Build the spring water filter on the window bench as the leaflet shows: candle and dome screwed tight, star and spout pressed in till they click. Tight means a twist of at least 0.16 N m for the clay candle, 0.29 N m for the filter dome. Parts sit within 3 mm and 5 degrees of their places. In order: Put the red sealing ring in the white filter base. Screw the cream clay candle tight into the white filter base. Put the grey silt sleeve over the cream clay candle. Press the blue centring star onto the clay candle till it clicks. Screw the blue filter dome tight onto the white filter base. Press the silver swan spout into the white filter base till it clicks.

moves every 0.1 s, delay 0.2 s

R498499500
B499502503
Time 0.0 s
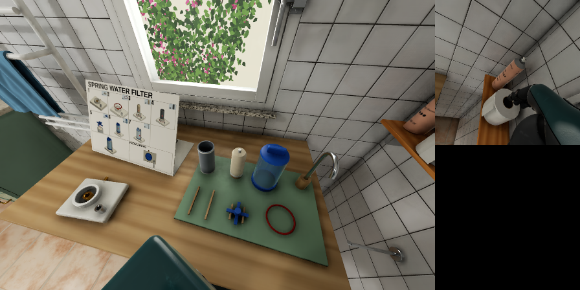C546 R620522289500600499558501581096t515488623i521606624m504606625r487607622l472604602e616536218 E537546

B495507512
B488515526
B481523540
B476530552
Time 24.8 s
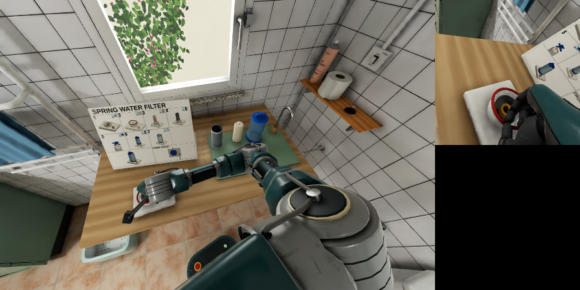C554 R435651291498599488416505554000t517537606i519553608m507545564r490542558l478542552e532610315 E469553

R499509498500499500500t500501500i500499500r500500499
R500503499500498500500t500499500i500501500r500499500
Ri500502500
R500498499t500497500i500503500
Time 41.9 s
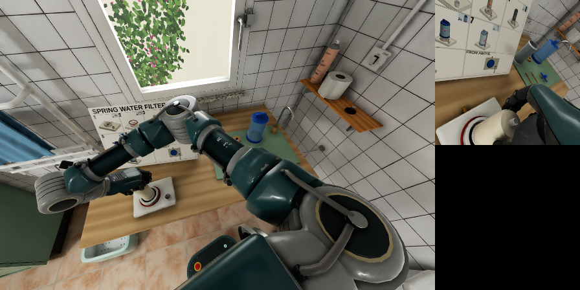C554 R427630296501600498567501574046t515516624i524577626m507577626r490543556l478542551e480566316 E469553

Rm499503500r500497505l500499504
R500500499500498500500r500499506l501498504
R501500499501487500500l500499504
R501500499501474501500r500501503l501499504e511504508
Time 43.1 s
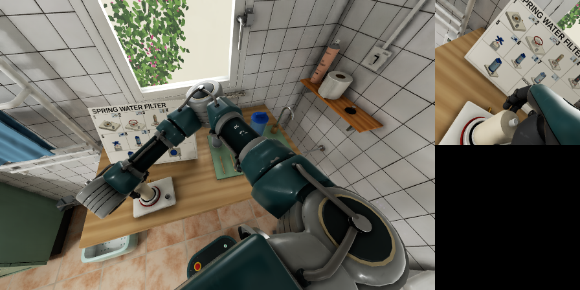C554 R427630296500600499462501592056t515511624i524583626m506582626r490540566l478539560e496560328 E469553

R500499499499442500500
R499499499499443500500e527467506
R499500499499456501500
R498498500499471501500
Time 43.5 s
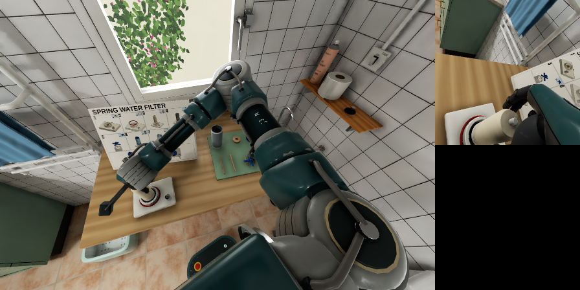C554 R427631296501600499403501525056t515511624i524582626m506582626r490540566l478539560e514549335 E469553

R499499499499481500500
R499499499499483500500
R499500499499483500500
R499499500500483500500e487477491
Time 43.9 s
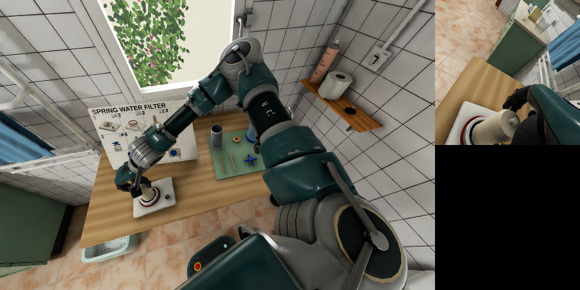C554 R427630296500600499401500487056t515511624i524582626m506582626r490540566l478539560e514541334 E469553

R499499500501483501500
R499500499501481500500e512526509
R500500498500478500500e522550515
R501501498499477500500e519558512
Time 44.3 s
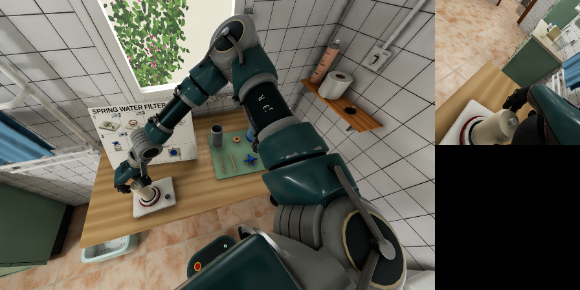C554 R427630296500600499407500464056t515511624i524582626m506582626r490540566l478539560e511532331 E469553

R501500499500476500500e512551507
R500500497500473500500e503550501
R499499498501461500500e492547496
R500501498501449500500
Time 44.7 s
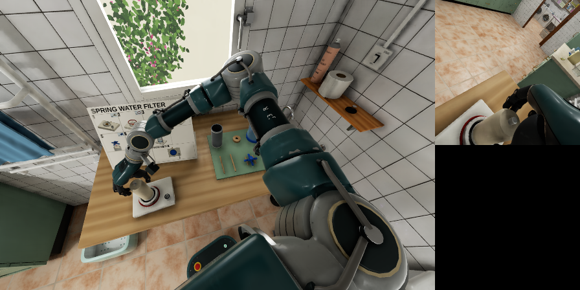C554 R427629296500600499425499434056t515511624i524582626m506582626r490540566l478539560e517555335 E469553

R499501499500442500500
R499500498500441499500e448510481
R499500498501441499500
R500499498501441500500e446496475
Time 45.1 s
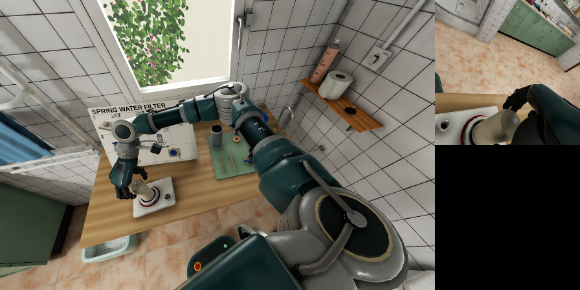C554 R427630296499600498485498401056t515511624i524582626m506582626r490540566l478539560e504567330 E469553

R500500498501440500500
R500499499502442500500t500503500i500497500m500496500e459499474
R500500499502451499500t500509500i500491500m500491500
R500500499502462499500t500502500i500499500m500499500
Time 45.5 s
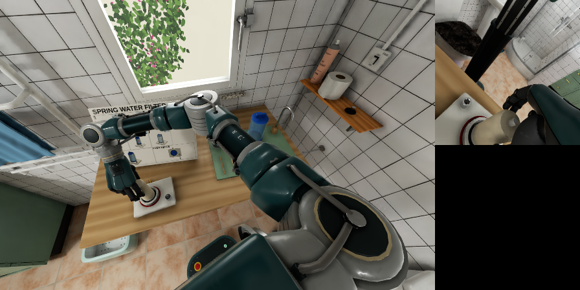C554 R427630296499600498553498415056t515511624i524582626m506582626r490540566l478539560e490567323 E469553

R500499500502475499500t500508499i500496499m500496499r500500499l501501499
R500499500501487500500t500499500m500495500r500500501l501500500
R500500500501498500500t500504499i500495499m500496499r501500500
R500500499501507500500t500510499i499494500m500495499r500500498l500500498
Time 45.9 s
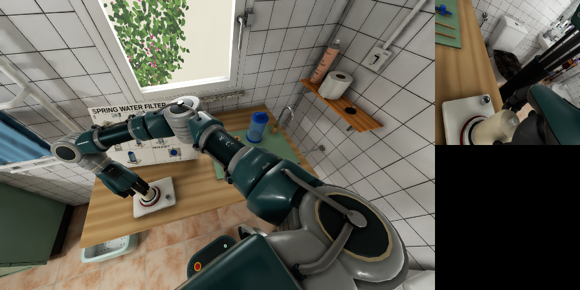C554 R427630296500600498590499456046t515516624i524578626m506578626r490540566l479539560e481566316 E469553

R500500499501519500500t501517497i499491499m500492497r500500497
R500500499500531500500l501500497e514504510
R500500499500544500500t502517497i499490499m500490498r500500497l501501497
R500500499500553501500r500500497
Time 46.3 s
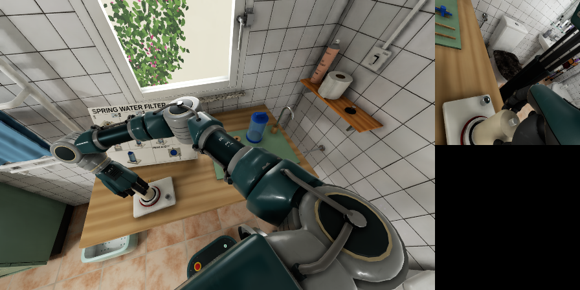C554 R427630296500600499586499449042t515518624i524575625m506575625r490540564l479539558e481567317 E469553

R501500499500558501500i499490498l500500498e543510525
R501500500500559500500t501517497r500500497l500500498
R500500500500559500500e551503522
R500500500500559501500r500501497l500501498
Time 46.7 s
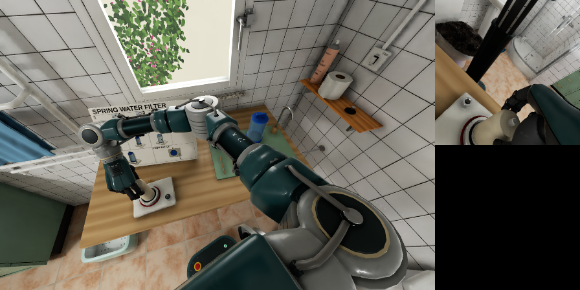C554 R427630296500600499535499406041t515518624i524574626m506574625r490540561l479540555e494570325 E469553

R500500500500558501500e548494516
R500500499500556501500e540483513
R500500499500548501500t502517497r499501499l500501498e528474510
R500500499500539501500
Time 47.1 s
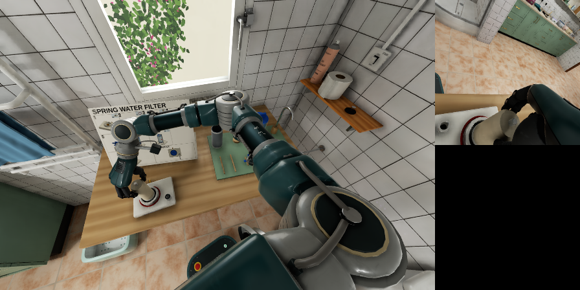C554 R427630296500600499456499410041t515518624i524574625m506575626r490541558l479541553e513570333 E469553

R500500499501534500500
R500500499501533500500t503517497r500501499e503479502
R501500499500533500500
R501500499500534500500
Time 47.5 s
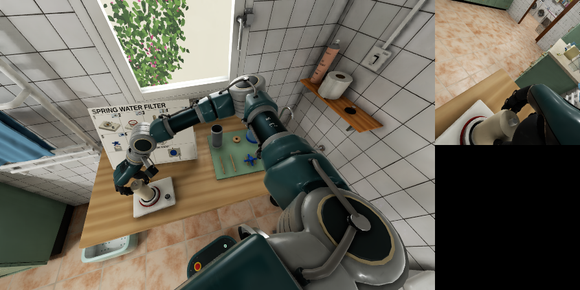C554 R427630296500600499411500455041t515518624i524574625m506574626r490542557l478541551e522558336 E469553

R501501498500536500500
R500501498500542500500
R500501498500549500500e483526494
R500501498500555500500
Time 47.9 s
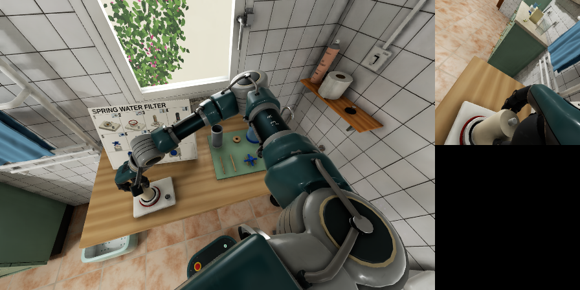C554 R427630296500600499400500495041t516518624i524574625m506574626r490542556l478542551e523561336 E469553

R499501498500558499500e459524486
R499501498500559499500
R499500498501559499500e451524477
R500501498501559499500e450512475
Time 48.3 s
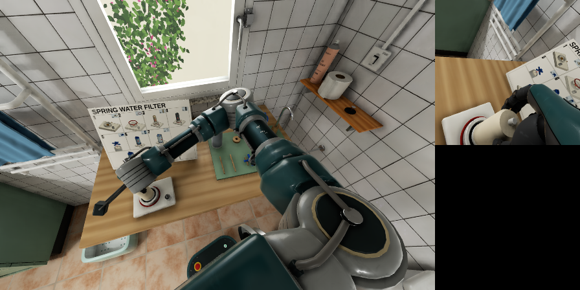C554 R427630296499600498422501562041t516518624i524574625m506574626r490542556l478542551e513571332 E469553

R500501498500559498500e449491477
R500500498500559498500e452477479
R499500498500559499500t502515497i499493499m500493498e457474479
R500500498500552499500t501506499i500497499m500497499e468479482
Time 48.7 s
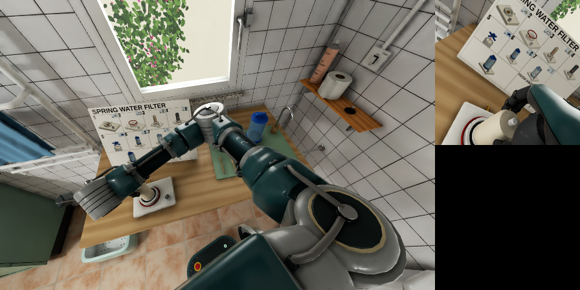C554 R427631296499600498491502600041t515518624i524574625m506574625r490542556l478542551e494575324 E469553

R500500498500541499500t501500500i500501500m500501500e477483486
R500500499500526499500t501499500i500501500m500501500
R500500498500513499500t501498500i500502500m500502500
Rt501498500i500503500m500502500
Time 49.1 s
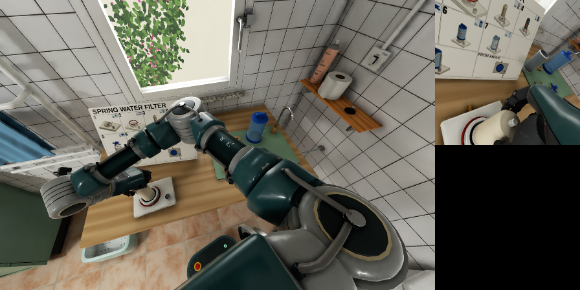C554 R427631296499600499558501582043t514517624i524574625m506575625r490542556l478542551e481567317 E469553

R501499498499501499500t501495500i500505500m500505500r500500501l500500501e498497499
Ri500506500m500506500r500500503l500499503
Rt500497500i499504500m500504500r500499503l501497504
Rr500498507l501498505
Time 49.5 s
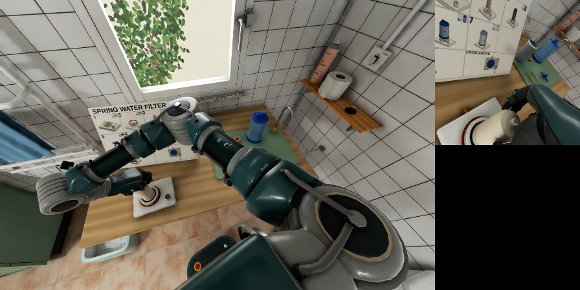C554 R427631296500600499567500574049t515514624i524578625m506578626r490542556l478542551e480566316 E469553

R500500499500494500500l500499503
R500500499500481500500i500501500r500500504l500500502e507504505
R501500499500466500500r500500502l500500502e517512511
R501500499500453500500r500500502e524510516
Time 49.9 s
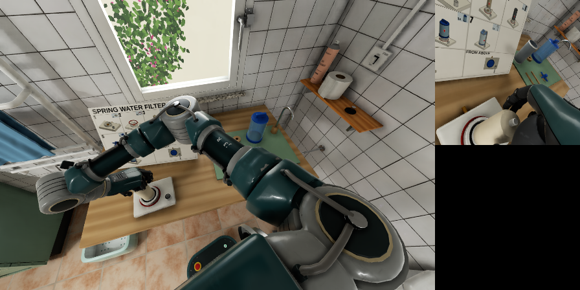C554 R427631296500600499565501576056t515511624i524582625m506582626r490540563l479539556e480566316 E469553

R501500499500445501500
R501500499500442501500l501500502
R501500499500441500500e535473524
R500499499500441500500
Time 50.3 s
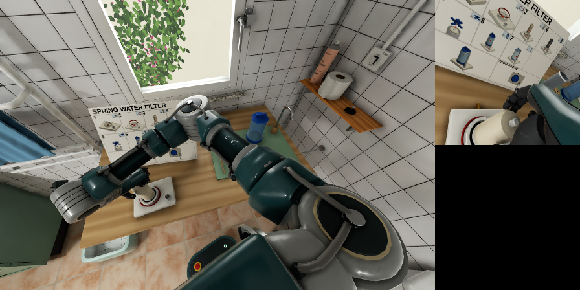C554 R427631296500600499512501599056t515511624i524582625m506582626r490540565l478539558e488568322 E469553

R500499499500441500500e545475522
R500499499500441501500
R500499499500441501500
R501500498499441500500e534470509
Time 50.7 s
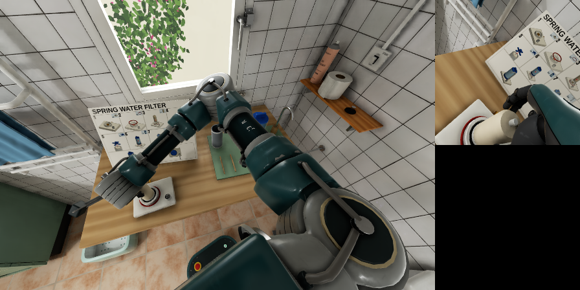C554 R427631296501600499435501576056t515511624i524582625m506582626r490540566l479539559e503557331 E469553

R500500499499449500500
R498498500499464501500
R498499499499477501500
R499499499499482500500
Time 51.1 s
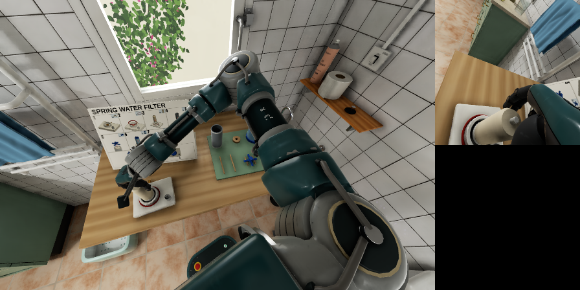C554 R427631296501600499400501507056t515511624i524582625m506582626r490540566l479539560e515547334 E469553

R500500499499483500500
R499499500500484500500
R499499500500484500500e489483493
R499499499501482500500e503510503
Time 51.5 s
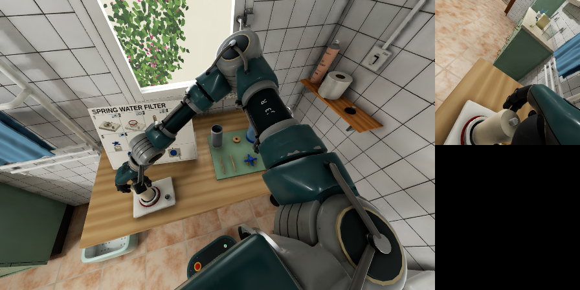C554 R427631296500600498403500478056t515511624i524582625m506582626r490540566l479539560e513537333 E469553

R500501498500479500500
R501501498500477500500e522556514
R501500498500476500500e516555509
R500500498500476500500
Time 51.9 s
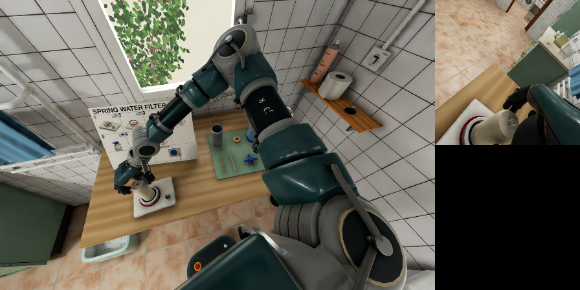C554 R427631296500600499413500451056t515511624i524582625m506582626r490540566l479539560e515544334 E469553

R499500498500468500500e497551498
R499500498500455500500
R500501499500445500500
R499499498500441500500
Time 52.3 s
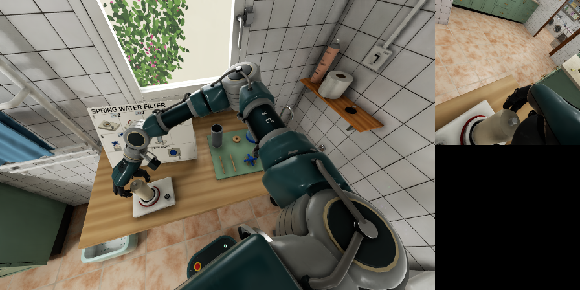C554 R427630296500600499433499426056t515511624i524582625m506582626r490540566l479539560e516558335 E469553

R499500498501440500500e446505479
R500500498501440500500
R500499498501440500500e449493474
R500500498502441499500t500501500i500499500m500499500
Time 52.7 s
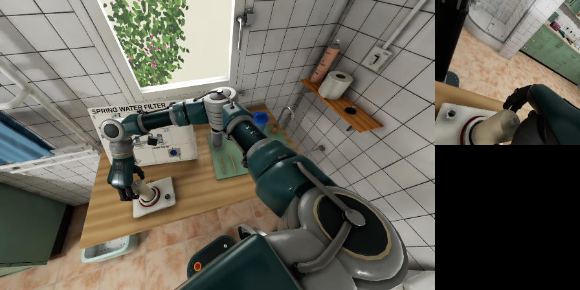C554 R427631296499600498505498400056t515511624i524582625m506582626r490540566l479539560e501568329 E469553

R500499499502447499500t500506500i500494500m500494500e463500475
R500500500502455499500t500511500i500489500m500489500
R500500500502468500500t500505500i500498500m500498499
R500499500502481500500t500499500i500499500m500498500
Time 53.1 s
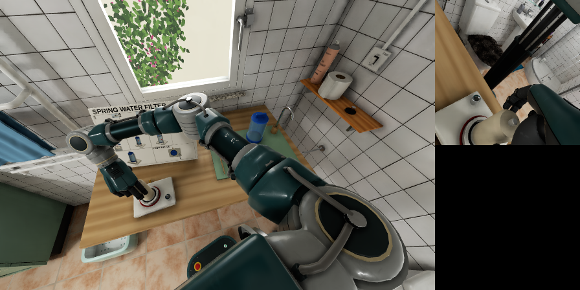C554 R427631296500600498575499434053t515512624i524581625m506581626r490540566l479539560e484567319 E469553

Rt499504499i500498500m500497499
R500500500501502500500t500511499i499493500m500493499r500500497l500500498
R500500500501513500500t501518497i499491499m500490498
R501500500501525500500r500500497l501500497
